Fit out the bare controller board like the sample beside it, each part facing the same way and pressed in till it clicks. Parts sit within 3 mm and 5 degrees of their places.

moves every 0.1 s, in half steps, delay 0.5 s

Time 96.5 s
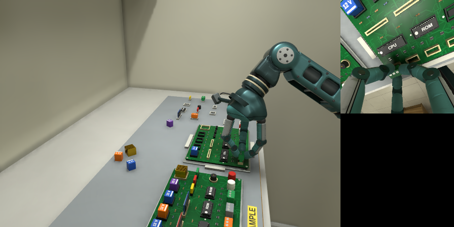C523 R545585391497600491597505524010t500486651i510506650m488507652e621555381

R501510497499500498500t498517491m516481487
Rt498517491m516481487
Rt498517491m516481487
Rt498517491m516481487
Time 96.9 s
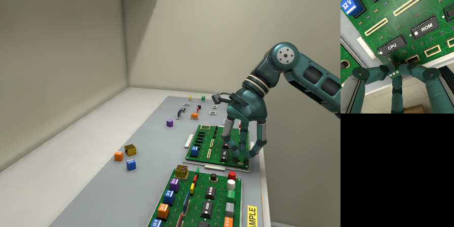C523 R545585391497600491597505524010t500486651i510506651m488507652e621555381

R502508499t498519489i491495495m520479483
R502514499t498519489m520479483
R503518498t498519489m519480484
R503524498t498519490i492495496m518480485
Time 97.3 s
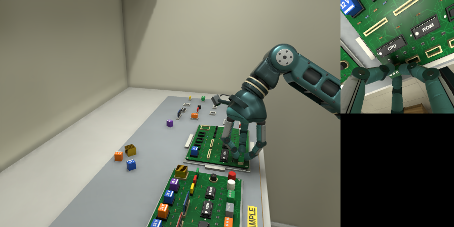C523 R545586391497600491597505524010t500486652i510506651m488507652e621555381

R505530497t498518489m518480484
R506532499t500516491i482490488m522487486
R508534498
hold
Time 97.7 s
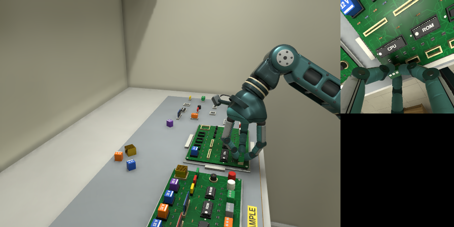C523 R545586391496599491597506524010t500486651i510506650m488507651e621555381

R505524497
R502514496
R501506495
R500498496
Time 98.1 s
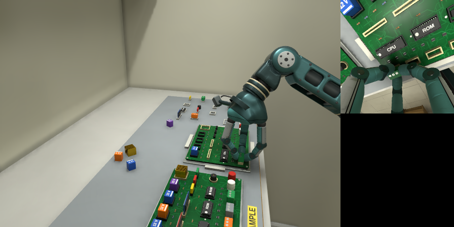C523 R545587391495599490597507524009t500486651i509505648m488507651e622555380

R500496496
hold
hold
R502500499
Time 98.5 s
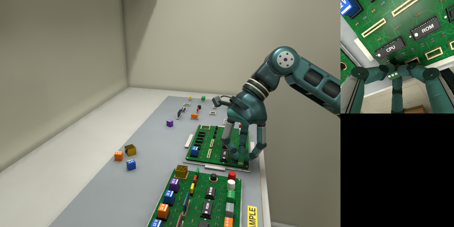C523 R545587391496599490597506524009t500486651i508505648m488507651e622555381

hold
hold
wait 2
R500500500
hold
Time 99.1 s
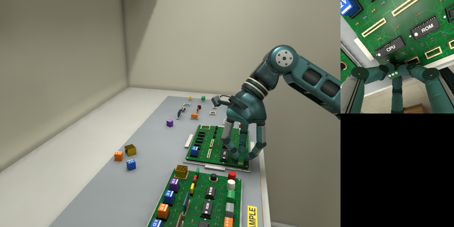C523 R545587391497600490597505524009t500485651i508505649m488507652e621555381

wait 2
Rt500511495i489494494m515491492
Rt500503499i497498499m504498498
Rt500499500i501500500m499500500
Rt500499500i501501500
Rt500498499i502501499m499501499
Rm499501499
hold
Rt500499500
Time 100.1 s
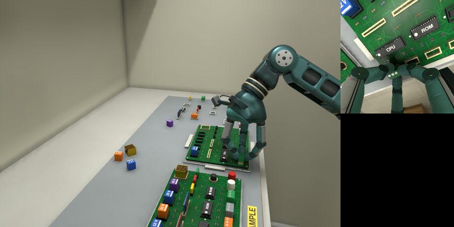C523 R545587391497599490597505524011t500484652i509505650m487507652e621555381

R500494500
R501474497
R493452497i502501501m498501500
R477432497
R456426501502498499500t500499501i504502503m498501501
R432434503503496498500i504503503
R413446506503494498500t500499501i504502502m499501501
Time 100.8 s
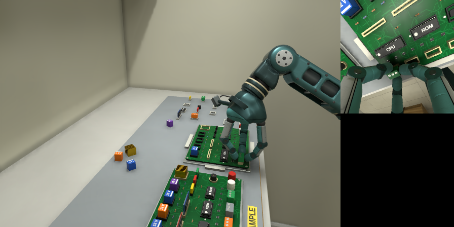C523 R545586391498600490597505524016t500481651i511506649m485509651e621555381

R403458505503494501500i503502501
R399466507503494501500t500499500
R398472505503494501500
R396476506504496500500
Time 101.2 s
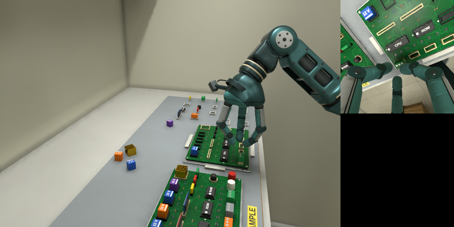C523 R539573391497600491597505525020t500481652i514508651m483510652e606554385

R395482507504496500500
R395484507503494501500
R395488507504494502500
R394490505504494502500
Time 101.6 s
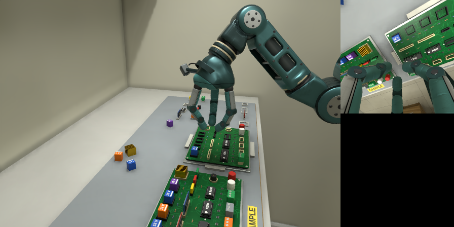C523 R519564392499600493596503529023t500480652i517510652m483510652e585547389

R394492505505494501500
R396492506504494502500
R404496506504494502500
R417498505
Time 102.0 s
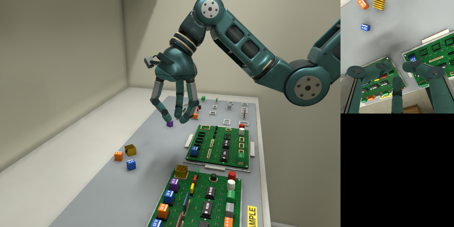C523 R498561394500600496594501533024t500479652i517510652m483510652e568536391

R438498505503496501500
R458500504
R479500501
hold
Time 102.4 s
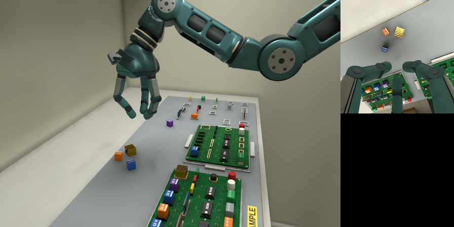C523 R476559395501600498593500537024t500479652i517510652m483510652e553520392

hold
hold
R501504502
R501512502e503516501
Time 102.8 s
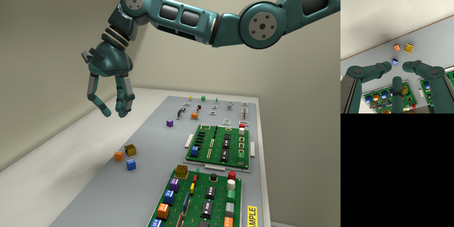C523 R465559396501600500592499539024t500479652i517510652m483510652e545507393

R500528500e502532499
R500544500e502546499
R498554501e502550499
R500560500e502552499
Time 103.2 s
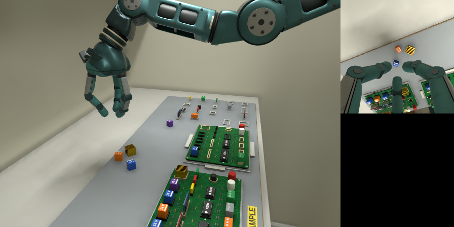C523 R464559396500600500592500539024t500479652i517510652m483510652e545508393

R500558500e502552499
R500550500e502550499
R500540500e500548500
R500528500e500542500
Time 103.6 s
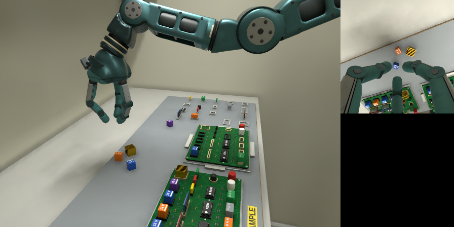C523 R465565396500600500592500539024t500479652i517510652m483510652e546516393

R500514500
hold
hold
hold
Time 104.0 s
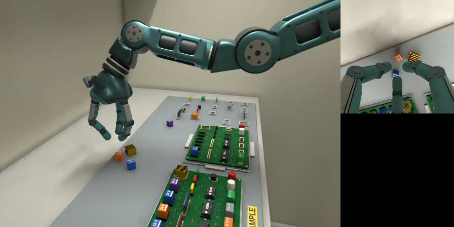C523 R465577396500600500592500539024t500479652i517510652m483510652e546526393

R500502500
R500504500t500497500i503502500m497502500
R500516500
R501532502500498500500
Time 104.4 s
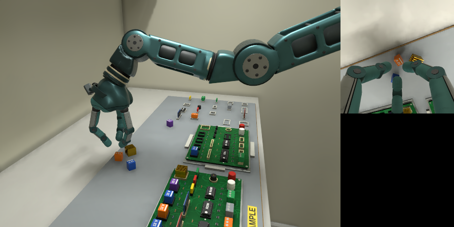C523 R464579396500600500592500539024t500479652i517510652m483510652e545529393

R501540502
R498538501501498502500
R500530500
R500522500
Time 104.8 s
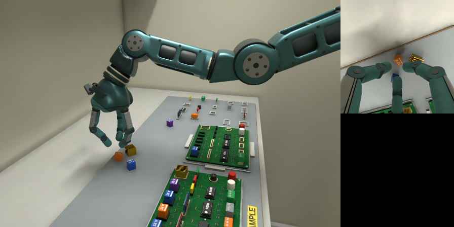C523 R464580396500600500592500539027t500478652i518511652m482511652e546529393

hold
hold
R500500500
hold
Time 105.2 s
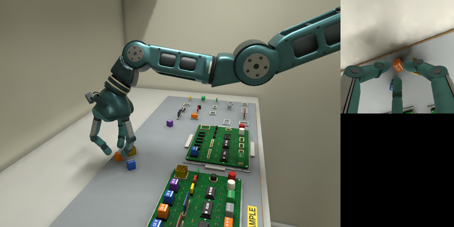C523 R464587396500600500592500540030t500476652i520512652m480512652e546530393

hold
hold
Rt500504500i496498500m504498500
hold
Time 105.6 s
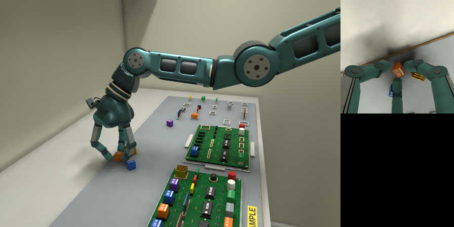C523 R464589396500600500592500540030t500476652i520512652m480512652e546530393

Rt500504500i496498500m504498500
Rt500504500i496498500m504498500
Rt500504500i496498500m504498500
Rt500504500i496498500m504497500
Rt500502499i497498498m504498498
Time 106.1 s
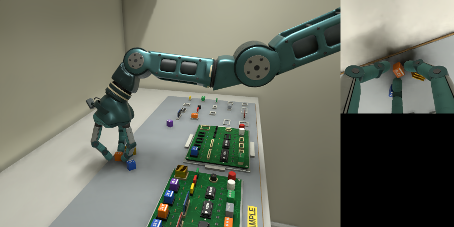C523 R465589396500600500592500540025t500479652i518510652m482510652e546530393

Rt500508496i489494494m511493494
Rt500514492i482490488m518489488
Rt500515492i480489488m520489488
Rm519489488
hold
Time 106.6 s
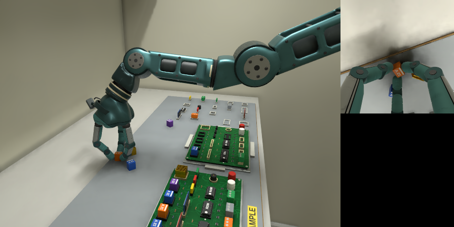C523 R465589396500600500592500540019t500483653i515509653m485509653e546530393

hold
R500494500
R500482500e498478501
R500464500e498460501
